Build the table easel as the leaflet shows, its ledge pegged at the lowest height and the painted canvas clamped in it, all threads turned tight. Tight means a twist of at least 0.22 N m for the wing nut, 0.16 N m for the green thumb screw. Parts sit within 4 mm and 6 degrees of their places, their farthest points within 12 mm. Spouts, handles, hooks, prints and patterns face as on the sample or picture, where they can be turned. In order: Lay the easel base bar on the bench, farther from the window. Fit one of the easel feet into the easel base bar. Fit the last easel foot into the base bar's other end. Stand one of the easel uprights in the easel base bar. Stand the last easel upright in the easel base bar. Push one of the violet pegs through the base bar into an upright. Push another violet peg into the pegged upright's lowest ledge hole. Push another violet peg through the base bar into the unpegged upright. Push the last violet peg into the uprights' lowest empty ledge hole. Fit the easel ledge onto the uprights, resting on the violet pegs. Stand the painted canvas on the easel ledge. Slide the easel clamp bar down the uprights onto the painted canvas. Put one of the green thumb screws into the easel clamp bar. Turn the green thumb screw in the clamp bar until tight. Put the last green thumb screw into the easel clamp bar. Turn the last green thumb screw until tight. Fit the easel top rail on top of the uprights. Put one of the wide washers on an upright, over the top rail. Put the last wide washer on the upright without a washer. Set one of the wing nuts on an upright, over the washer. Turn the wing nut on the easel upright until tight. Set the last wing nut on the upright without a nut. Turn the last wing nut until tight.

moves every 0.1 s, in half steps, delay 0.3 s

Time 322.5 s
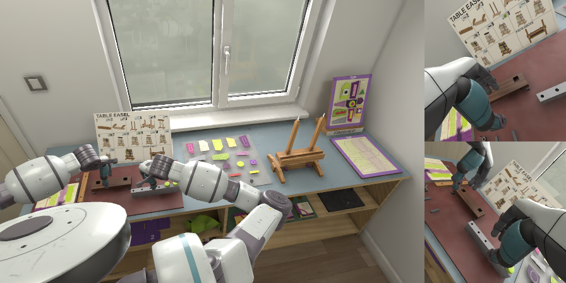C541 R426734440498600507442493581030t521533653i530583655m506583655e552705388 L372737448501599488529488405060t521482653i533402654m509402654e304670340

R392504469503508503500 L390508518496502499500e481498476
R390502469506508502500 L389508520496502499500e486496482
R391506467506508502500 L392514519496504499500e491500487
R391506467508508502500 L392518519496504499500e494504490
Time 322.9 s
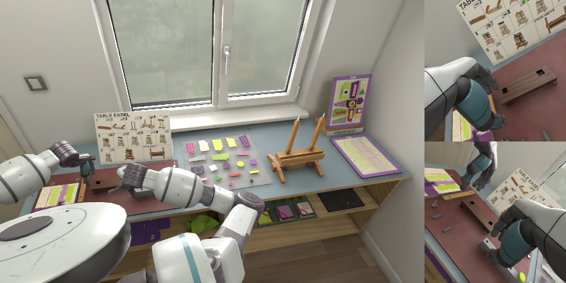C541 R403735434498599510447490584030t521533653i530583655m506583655e529715393 L349739452503599485526484405060t521482653i533402654m509402654e298669333

R392504469507508504500 L392520519496504499500e501506498
R393508467507510504500 L395530520496504499500e507510504
R393508467507510504500 L400538519497504497500e511514511
R391510467507510504500 L412550518497504497500
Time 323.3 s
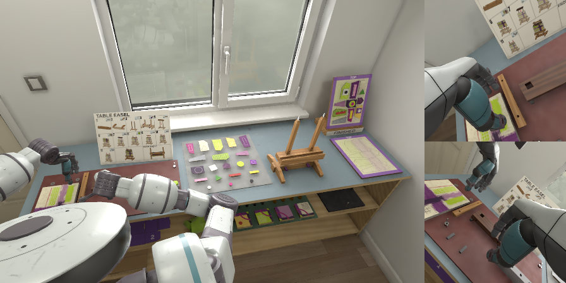C541 R381736428497599514452486587030t521533653i530583655m506583655e505721396 L326741456503598481523481405060t521482653i533402654m509402654e296669330

R393512467508510502500e389506483 L430562514496504499500
R393514467509510505500e392500479 L460558510
R395514468509512505500e393500474 L484546504
R395522466509512505500e394504463 L499526502
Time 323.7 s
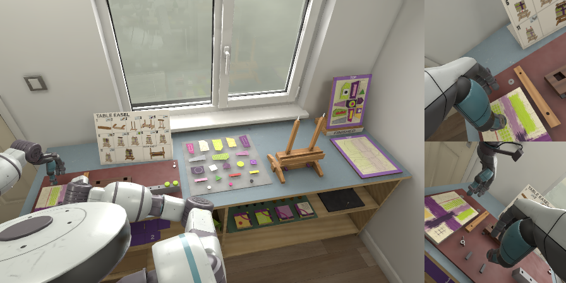C541 R358737421496598519459481589030t521533653i530583655m506583655e482724393 L305749459505597478520477405060t521482653i533402654m509402654e299672333

R395526466511512505500e397502460
R397536468512512507500e403486468
R402548470512514507500e409460486
R415558477512514507500e417442501
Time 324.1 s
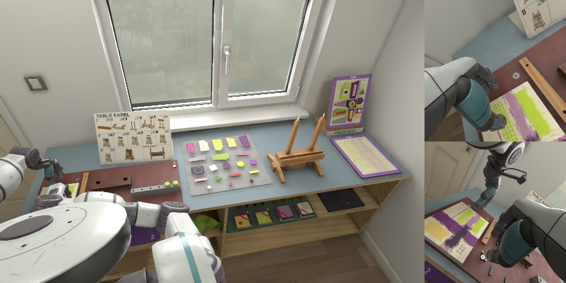C541 R336741415496597525467475591030t521533653i530583655m506583655e459724388 L300759461505597476519476405060t521482653i533402654m509402654e302677336

R434568484511512507500e429444502
R463566492507508506500e456462503
R486548498e484484500
R500528500e498500499
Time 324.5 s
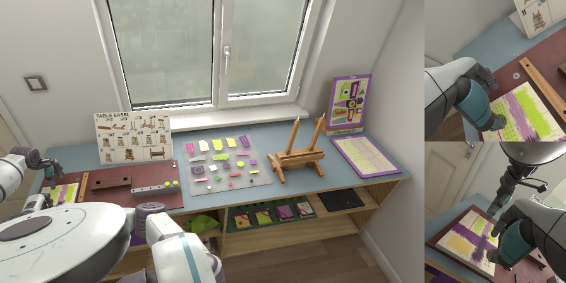C541 R316749409494594534478465591030t521533653i530583655m506583655e439717384 L300758461505597477519477405060t521482653i533402654m509402654e302676336

hold
hold
hold
hold
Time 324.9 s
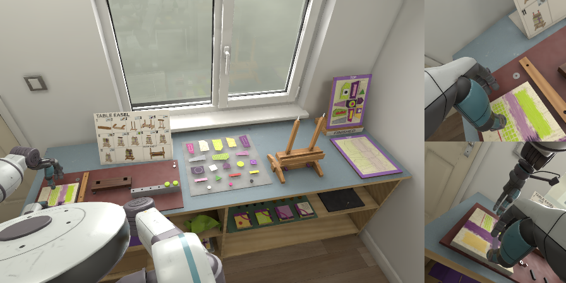C541 R311760408493592538482462591030t521533653i530583655m506583655e433713383 L300758461504597477519477405060t521482653i533402654m509402654e302677336

hold
R502508501 L501508498
R501516502 L502516499
R501522502 L501524498
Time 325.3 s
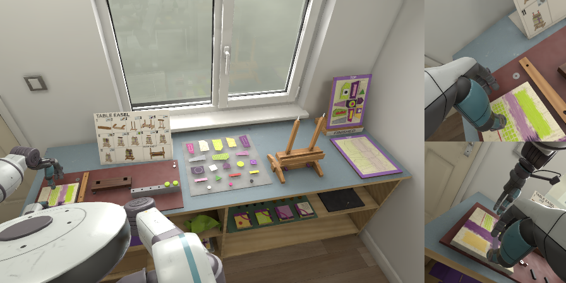C541 R311760408493593537482462591030t521533653i530583655m506583655e433713383 L300758461504597477519476405060t521482653i533402654m509402654e302676336

R499524502 L500524500
R500524500 L500524500
R500522500 L502522501
R500518500 L502520501
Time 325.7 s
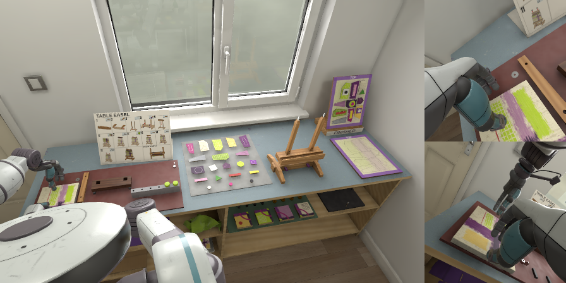C541 R311763409493593537482462591030t521533653i530583655m506583655e433714382 L300762460504597477519476405060t521482653i533402654m509402654e303679336

R500518500 L500520500
R500516500 L500518500
R500514500 L498514499
R499508504 L501506496
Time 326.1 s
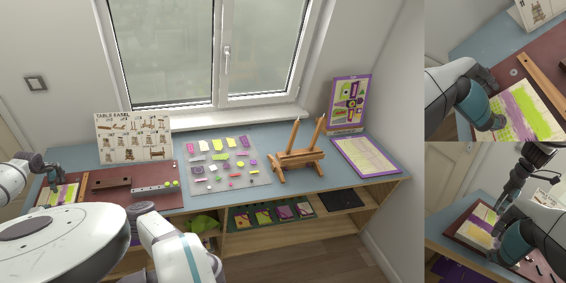C541 R311767409493593537482462591030t521533653i530583655m506583655e433716381 L300766460505597477519476405060t521482653i533402654m509402654e304680336

R499504510e497492503 L503502490
R499500512e498490506 L502500486
R499500512 L502500486
R497500512 L503502488
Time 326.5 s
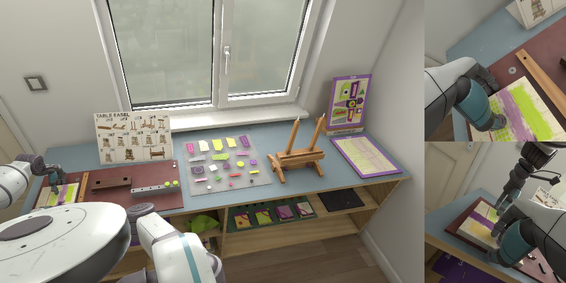C541 R311770409493593537482462591030t521533653i530583655m506583655e433716381 L300769460505597477519476405060t521482653i533402654m509402654e304682336

R498498514 L503502490
R499500510t501504499 L500502492498500499500
hold
Rt501508499 Li500505500m500505500
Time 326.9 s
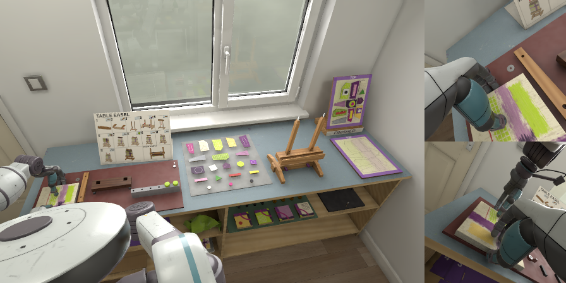C541 R310770411493593537482462591034t520529654i530583655m506583655e433715381 L301768458504597477519477405063t521482653i534399654m509399654e302682333

Rt501509499 Li500506500
R500500506t502510499 L501502496m500506500
R500488506t502511498 L501492496i500507500m500507499
R500474506t502512498 L500478494i499508500m500508499
R500460506t501513498 L499462496
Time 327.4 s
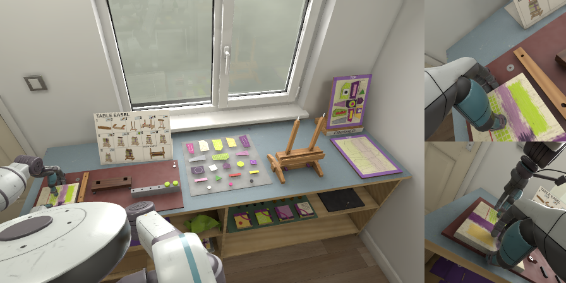C541 R310770411493593537482463591035t521528654i530583655m506583655e433715381 L301768457505597477519477405064t521483653i534398655m509398655e302681333

R500456506t501514498 L500456494i499508499m500508499e487474494
R500458506t501515497 L502460494i499508499m500508499e488474497
R502466509t501516497 L500470494i500509499m500509499
R502480509t501517497 L502486494
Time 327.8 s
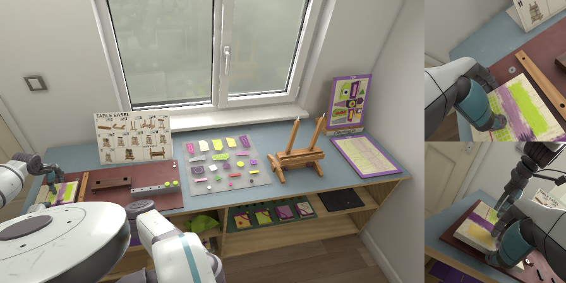C541 R310765411493593537481463591035t522528654i530583655m506583655e433714382 L301763457504597477519477405063t521483653i534400655m509399655e301680332

Rt501517497 L499496496
Rt501518496 Lm499509498
Rt501519496 L500502494i499509499
Rt501519496 Lm499510498
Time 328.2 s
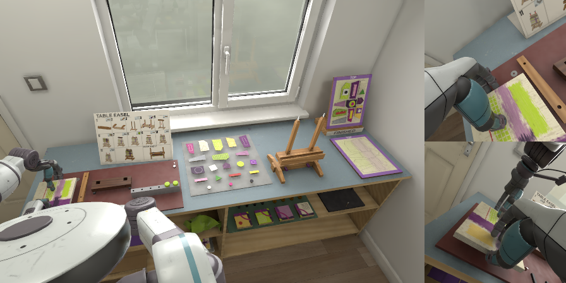C541 R310759411493593536481463591034t522528654i530583655m506583655e433712384 L301757458504597477519477405062t521483653i534400655m510400655e299676332

Rt501519496
Rt501520496 Li499509499
R499496510t502520495 L500500492
R499482510t502520495e497486510 L500488492i499510500
R501464511t502521495e498478516 L500470492m500510498
R501444513 L500452492
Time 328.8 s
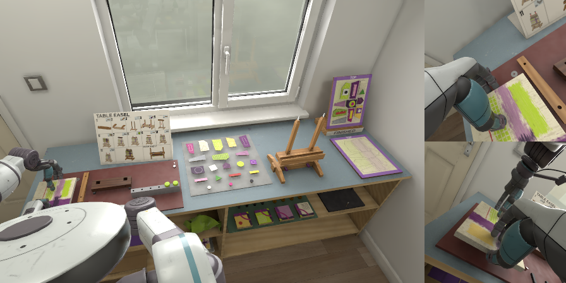C541 R310759411493593536481463591033t521530654i530583655m506583655e433712384 L301757458504597478519477405062t521483653i534401654m509401655e299676332

R501438511 L500444492m500511498
R501442511t502521495e494460523 L500448492i499511499
R501456511e492450529 L500462492
R501474513t502521495e494462521 L500480492
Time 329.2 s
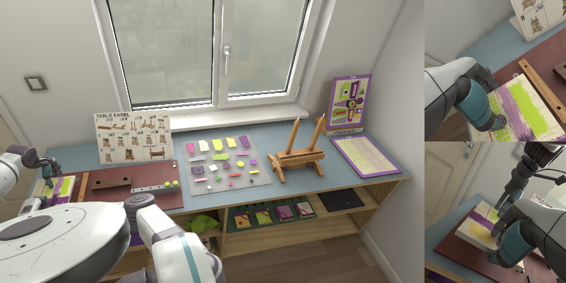C541 R310753411493593536481463591032t521531653i530583655m506583655e433709386 L301751458504597478519477404062t521483653i534401655m509401655e298673331

hold
Li499511498
Lm500511498
Rt502522495
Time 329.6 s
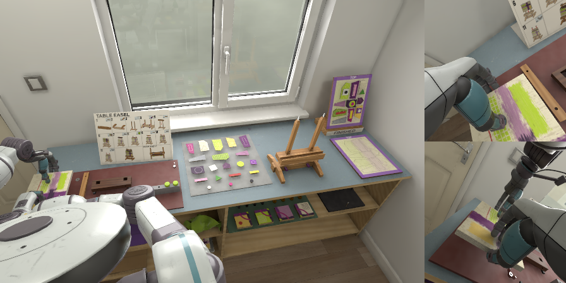C541 R310744411493593536481463591031t521532653i530583655m506583655e432702390 L301742458504597478519477404062t521483653i534401655m509401655e297670331

Li499511499m499512498
Rt502522494 B500498499
B500496499
Rt502522494 Li499512499 B500494499
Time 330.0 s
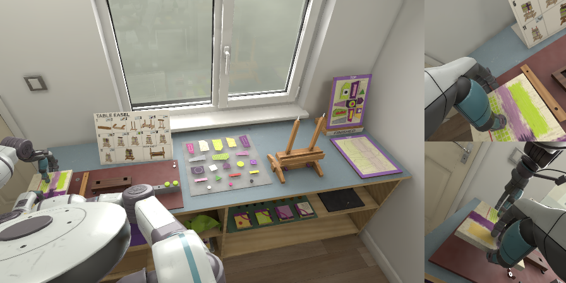C541 R310744411493593536481463591031t521532653i530583655m506583655e432702390 L301742458504597478519477404061t521483653i534401654m509401655e297669331

B500493499
B500492498
B501491497
Rt502522494 B501491497
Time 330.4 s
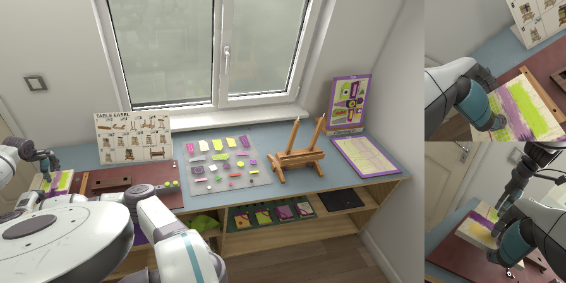C541 R312744412493593536482463591030t521532653i530583655m506583655e434702391 L303742459504597478519477404061t521483653i534401655m509401655e299669332

Lm500512497 B500490498
B500489498
B500489497
B500489497
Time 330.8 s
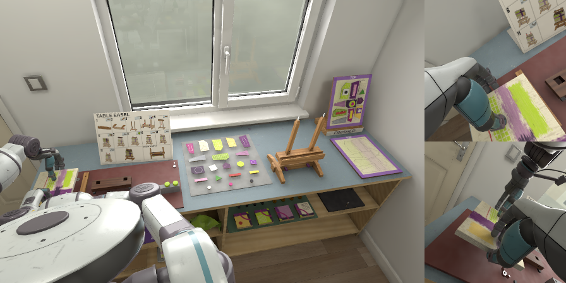C541 R316744414494593536482463591030t521532653i530583655m506583655e437702392 L308742462504597478518477404061t521483653i534401655m509401655e302669334

Lm500512498 B500490497
B501490498
B501491498
B500492498
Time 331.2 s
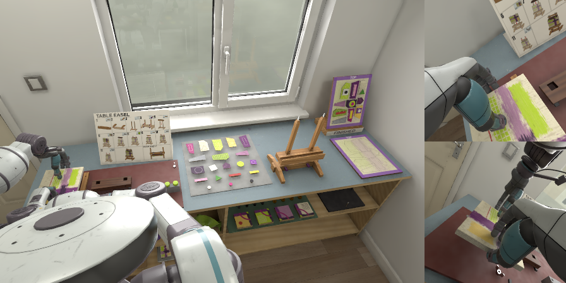C541 R322744417494593536483463591030t521532653i530583655m506583655e443702394 L313742464504597478517477404061t521483653i534402655m509402654e306669337

Rm500500499 B500494498
B500495499
Rt502523494 B500496499
Rm500500501
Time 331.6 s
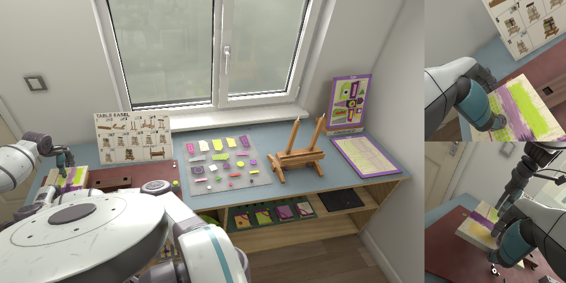C541 R326744419494593536484463592030t521532653i530583655m506583655e447702395 L318742467504597478517477404061t521483653i534402655m509402654e310669339

hold
Li499512498 B500499500
B500497500
B500496499
